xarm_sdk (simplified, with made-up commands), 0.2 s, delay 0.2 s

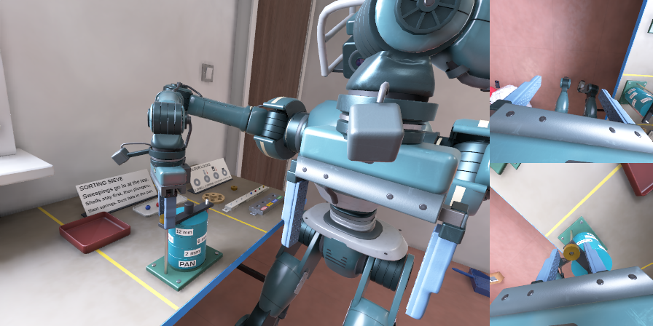R 417 -228 159, 0 0 -100, -32 -95 0, 46. L 457 151 290, 0 0 -100, 0 -100 0, 110. Base. Camera 685 210 439, -72 -63 -28, -67 73 10
right.set_servo_cartesian([416.8, -227.6, 158.9, -179.9, 0.1, -18.6])
right.set_gripper_position(357)
left.set_servo_cartesian([457.4, 150.6, 290.5, 180.0, 0.0, 0.0])
left.set_gripper_position(850)
base.move(0.0, 0.0, 0.0)

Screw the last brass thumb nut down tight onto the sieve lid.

right.set_servo_cartesian([415.1, -228.8, 195.8, -180.1, 0.2, -11.1])
left.set_servo_cartesian([457.3, 150.5, 290.6, 180.0, 0.0, 0.0])
base.move(0.1, 0.0, 0.0)
